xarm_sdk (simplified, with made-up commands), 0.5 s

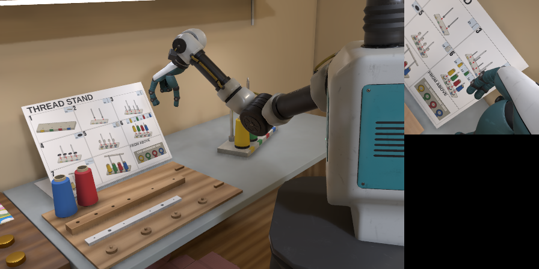R 573 -480 220, 0 0 -100, 99 -13 0, 60, tips 15 10 125, 24 84 125, 6 85 126, -10 40 66, -21 39 59. Base. Camera 111 609 523, 28 -90 -34, -96 -28 -5
arm.set_servo_cartesian([573.3, -479.9, 220.0, -179.9, 0.1, 82.6])
arm.set_gripper_position(529)
arm.move_thumb(14.8, 9.6, 124.7)
arm.move_index(23.9, 84.1, 125.5)
arm.move_middle(6.2, 84.7, 125.6)
arm.move_ring(-9.6, 40.1, 65.8)
arm.move_little(-21.0, 38.6, 59.1)
base.move(0.0, 0.0, 0.0)

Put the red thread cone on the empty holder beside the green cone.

arm.set_servo_cartesian([628.1, -335.1, 189.0, -179.9, 0.1, 87.1])
arm.move_thumb(14.8, 9.3, 124.7)
arm.move_index(23.9, 84.3, 125.5)
arm.move_middle(6.1, 84.8, 125.6)
arm.move_ring(-9.7, 40.5, 65.3)
arm.move_little(-21.6, 38.9, 58.4)
base.move(0.0, -0.1, 0.0)
